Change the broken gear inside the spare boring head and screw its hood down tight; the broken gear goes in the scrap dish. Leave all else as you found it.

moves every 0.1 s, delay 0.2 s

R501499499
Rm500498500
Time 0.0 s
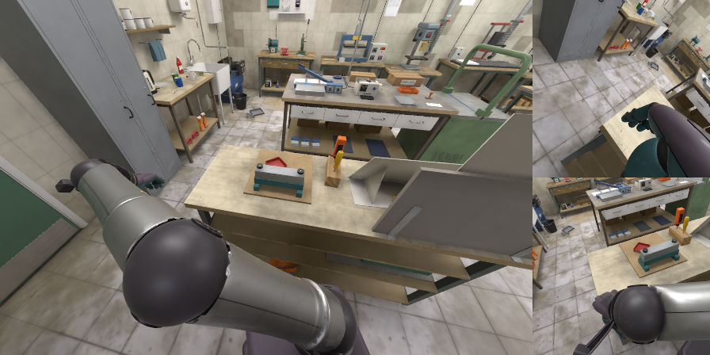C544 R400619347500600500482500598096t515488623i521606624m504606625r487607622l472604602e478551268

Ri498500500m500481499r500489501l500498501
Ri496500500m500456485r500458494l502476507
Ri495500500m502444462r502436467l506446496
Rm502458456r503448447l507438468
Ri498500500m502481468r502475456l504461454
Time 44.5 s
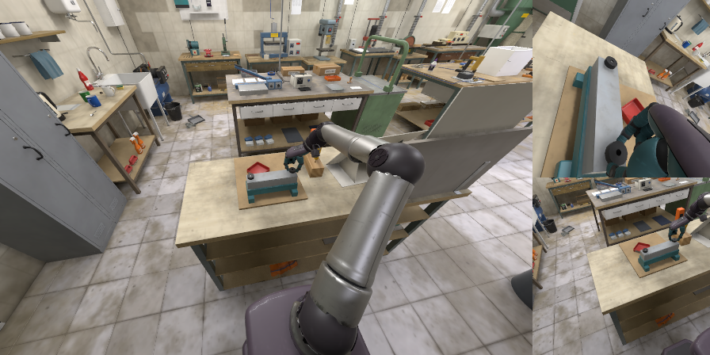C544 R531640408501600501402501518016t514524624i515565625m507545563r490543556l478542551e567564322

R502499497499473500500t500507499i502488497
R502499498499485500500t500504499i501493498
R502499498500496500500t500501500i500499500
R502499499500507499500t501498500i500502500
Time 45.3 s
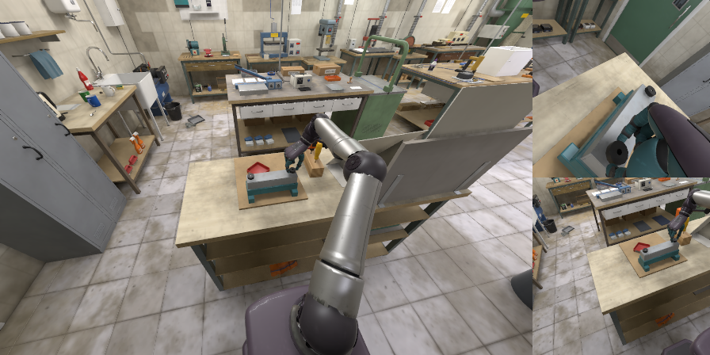C544 R532640408500600500406500465020t515522624i515568626m507545563r490543556l478542551e564576334

R499494499501572501500i500501500m500499507r500499506l501499504
R500495499501575500500m499500506
R501496499501576500500i500499500r500500503l501498503
R502497499501573500500r500500502
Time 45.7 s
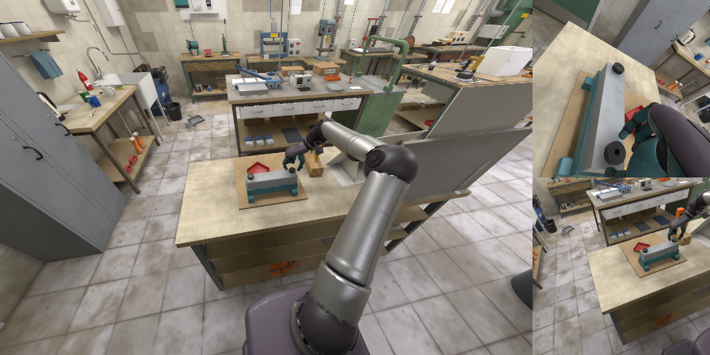C544 R531638408501600499403501526025t514519624i515575625m507543570r490541560l479540555e567562320

R502497499502565500500m500500501r500500502l500499503
R502497499502558500500
R501496499502552500500r500500502
R501496499502548500500
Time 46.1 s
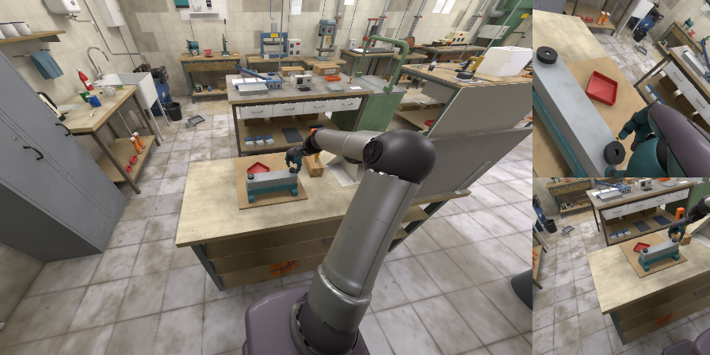C544 R532638408501600498452502587025t515519624i515575625m506543573r490541564l479538558e553546308

R500496499502546500500
R501497499502546500500
R501497500501549499500
R501497500501553499500
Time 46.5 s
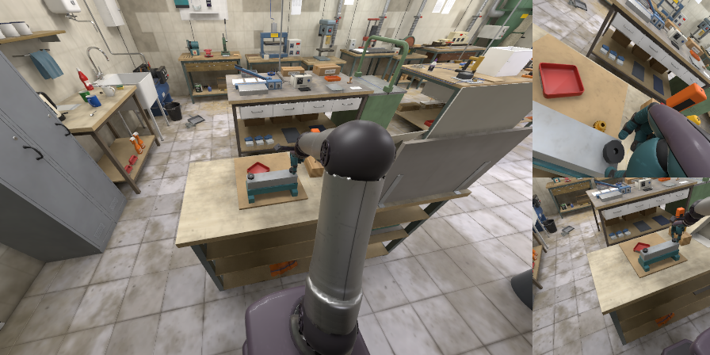C544 R532638408500600498505502600025t515519624i515575625m506543574r490541566l479539559e532541304

R501497500501558498500
R501498500501565498500
R501499499501571498500
R500500499501575498500
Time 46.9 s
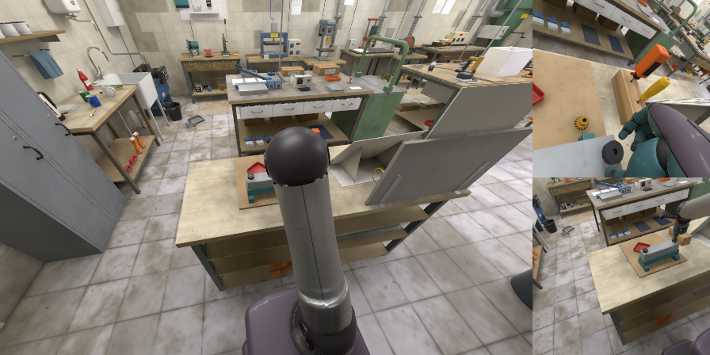C544 R533638408499600498558502582025t515519624i515575625m506543574r490541566l479539559e509545306

R499502498501576498500
R499503498500576499500
R499505498499571499500
R500505498499560500500
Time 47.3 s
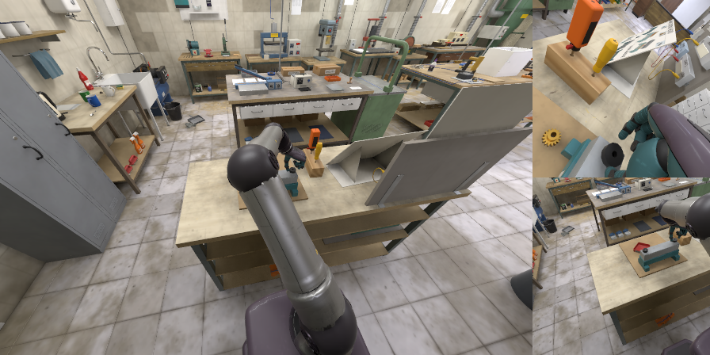C544 R533638408499600500599501515025t515519624i515575625m506543574r490541566l479539559e493561317

R500505497499545500500t500505500i500495500
R501503497499530500500
R501501497499518500500i500495500
Rt500504500i500495500
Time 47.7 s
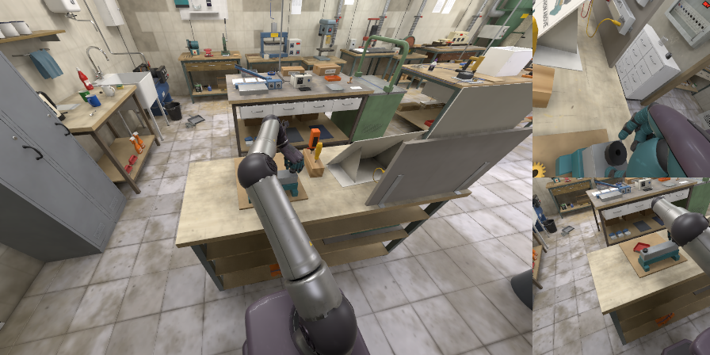C544 R533639408500600500585500448024t515520624i515574625m506543574r490541566l479539559e496577332

Rt500499500i500495500
Ri500495500
Ri500495500
Ri500495500
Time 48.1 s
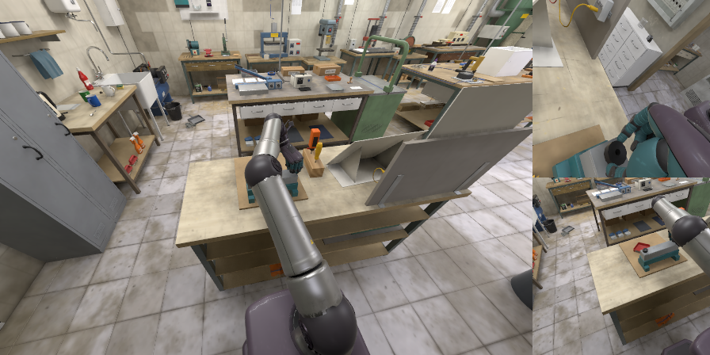C544 R533640407501600500576499435017t514523624i515568625m506543574r490541566l479539559e499580336

Rt501501500i500499500
R501500500501498500500t501507499i501494498m500500499r500500499
R501500500501494500500t502512498i502489496m500500497r500500497l501500498
R501500500500486500500t501515497i502486495
R501499500500476500500t501513497m500500497r500500497l501501497
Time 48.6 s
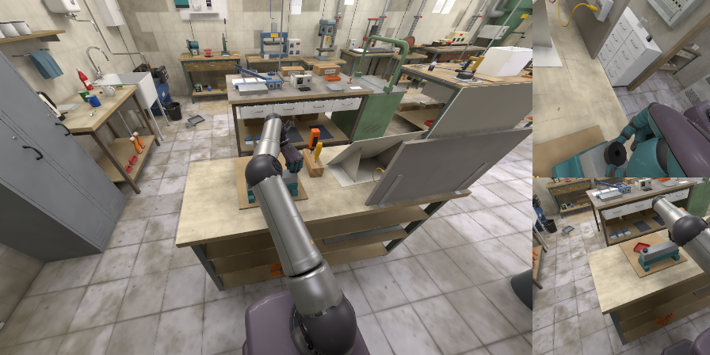C544 R533640407501600500576499435016t515523624i515565626m506543574r490541566l479539559e499580336

R501499500500460500500t501513497i502486496m500500497r500500497
R501499500500444501500m500500497l501500497
R501499500500432500500m500500497r500500497l500500498
R501499499500427500500m500500497r500500497l500500498
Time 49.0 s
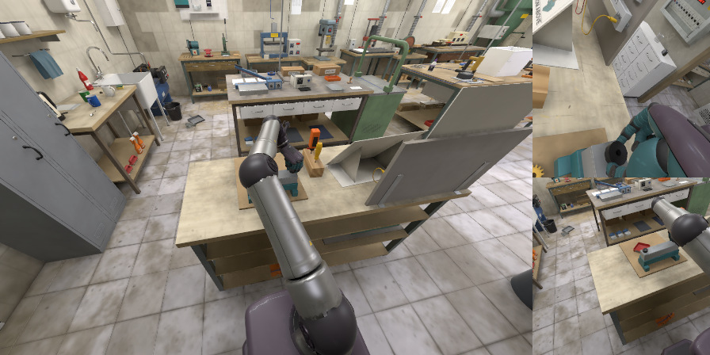C544 R533640408500600500589500455014t515525624i515564625m506544570r490541562l479540556e495575331

R500499499501425499500
R500499499501425500500m500500497r500501497l500501498
R499499499501429500500
R499500498501435500500
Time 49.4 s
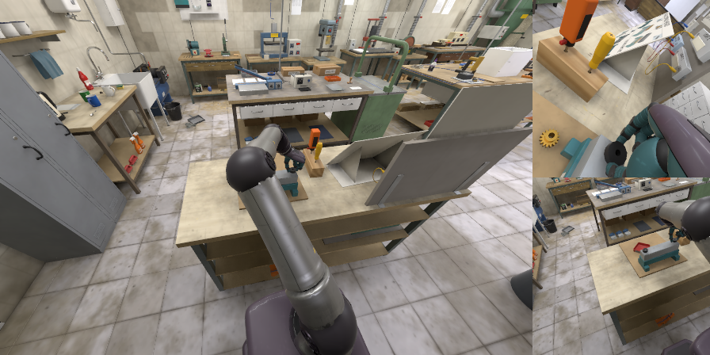C544 R533640408499600499596501529014t515524624i515563625m506544566r490541559l479540554e494559315

R499500498501441500500t499513497m500501498r499501498l500501499
R499499498501447500500
R500499498501452500500
R500499498501455500500
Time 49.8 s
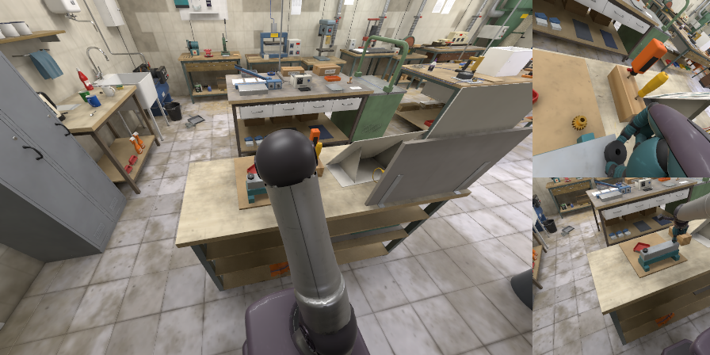C544 R533640408500600499549501587014t516525624i515564625m506544564r490542557l479541552e511545306

R500499498501455501500
R500499498500454501500
R500499498500454501500
R500499498500449502500
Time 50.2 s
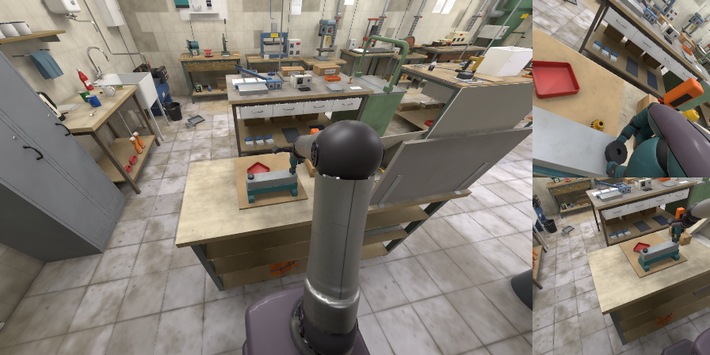C544 R532640408501600499499501600014t515526624i515565625m506545563r490542556l478541551e534542305

R500499497500441502500
R501498498499432502500
R501498497499427502500
R502498498499425502500
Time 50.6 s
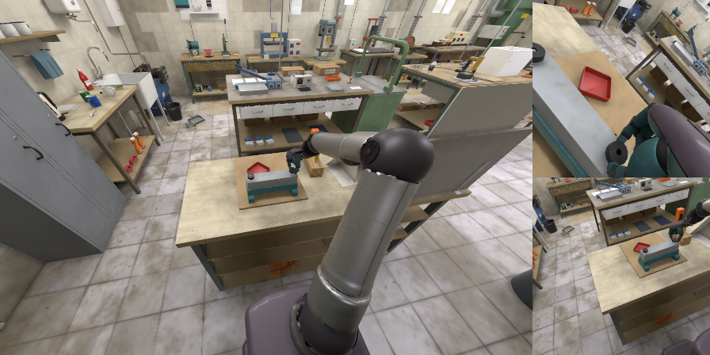C544 R532640408502600500446501584014t514526624i515565625m506545563r490542556l478541551e556548309

R502499497499424502500
R502499497499430502500
R502500497499442501500
R502500498499458501500
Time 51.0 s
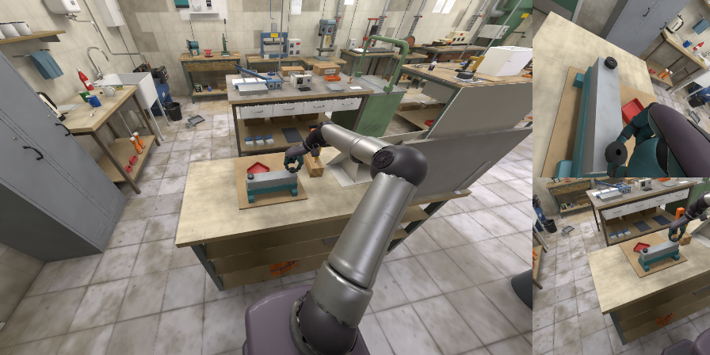C544 R531639408502600500402501518014t514525624i515565625m506545563r490542556l478541551e569565322

R502500498499473500500
R502500498499484500500
hold
hold
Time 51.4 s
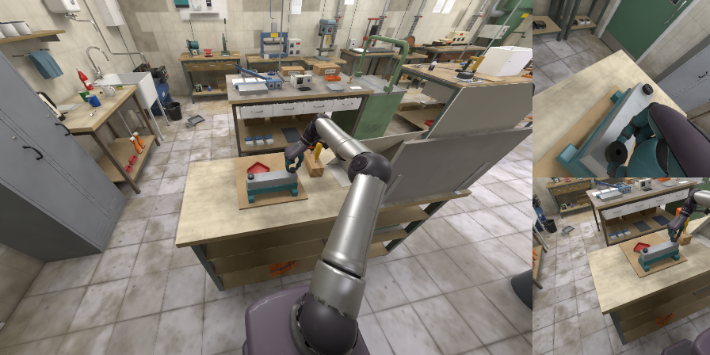C544 R532639408500600501407500463014t514525624i515565625m506545563r490542556l478541551e566578334

hold
hold
R501499499
R501497499
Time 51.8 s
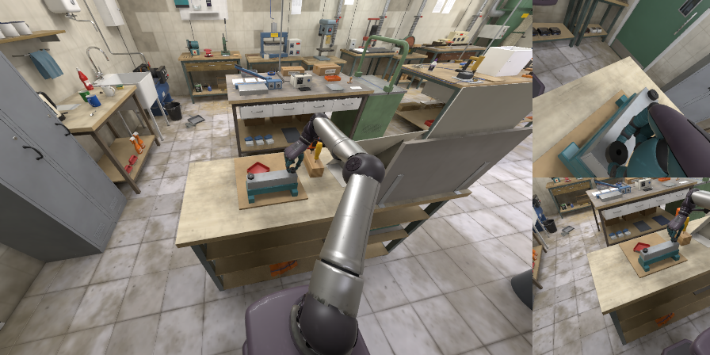C544 R532639407500600500410500456014t513525624i515565625m506545563r490542556l478541551e564580336

R501495499
R501493499t504512498r500501500l500501499
R501492499
R501491499
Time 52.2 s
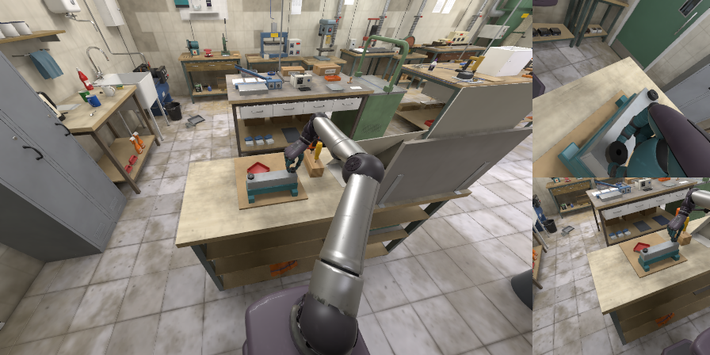C544 R532639407500600500410500456014t513525624i515565625m506545563r490542556l478541551e564580336

R501491499
hold
hold
Rt500513497
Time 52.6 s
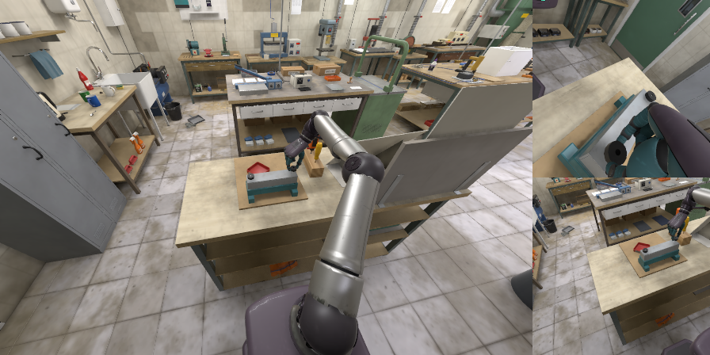C544 R532636408500600500410500457015t516525624i515564625m506545563r490543556l478542551e563579336

hold
R499499498
hold
hold
